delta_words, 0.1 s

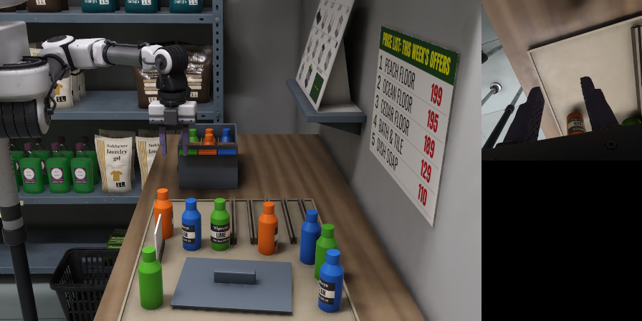R -161 422 1228, 1 100 0, 100 0 -3, 42. Base. Camera 587, 0 34 94, 100 -1 0

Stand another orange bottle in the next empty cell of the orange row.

R left 3 down 1 near 53 cw 9 B500500500
